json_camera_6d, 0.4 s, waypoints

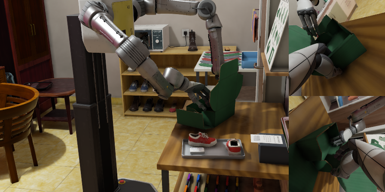R 296 47 1714, 59 81 -8, 59 -36 73, 39, tips 14 22 134, 25 78 136, 7 77 135, -12 75 131. L 424 74 1881, 22 96 17, 62 -27 74, 3, tips 16 -35 135, 22 -53 133, 6 -55 133, -12 -55 132. Base. Camera 673, -5 -95 -30
{"right": {"position": [0.296, 0.047, 1.714], "rotation": [-0.558, 0.472, 0.682, 0.586, -0.358, 0.727], "gripper": 0.039, "thumb": [0.014, 0.022, 0.134], "index": [0.025, 0.078, 0.136], "middle": [0.007, 0.077, 0.135], "ring": [-0.012, 0.075, 0.131]}, "left": {"position": [0.424, 0.074, 1.881], "rotation": [-0.758, 0.057, 0.650, 0.615, -0.269, 0.741], "gripper": 0.003, "thumb": [0.016, -0.035, 0.135], "index": [0.022, -0.053, 0.133], "middle": [0.006, -0.055, 0.133], "ring": [-0.012, -0.055, 0.132]}, "base": [0.000, 0.000, 0.000]}

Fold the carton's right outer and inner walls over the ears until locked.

{"right": {"position": [0.280, 0.022, 1.697], "rotation": [-0.577, 0.317, 0.753, 0.595, -0.468, 0.653], "gripper": 0.072, "thumb": [0.011, 0.005, 0.134], "index": [0.025, 0.096, 0.136], "middle": [0.006, 0.096, 0.135], "ring": [-0.012, 0.096, 0.132]}, "left": {"position": [0.424, 0.083, 1.884], "rotation": [-0.759, 0.058, 0.648, 0.613, -0.269, 0.743], "gripper": 0.000, "thumb": [0.023, -0.082, 0.110], "index": [0.021, -0.036, 0.124], "middle": [0.005, -0.046, 0.129], "ring": [-0.012, -0.049, 0.130]}, "base": [0.000, 0.000, 0.000]}
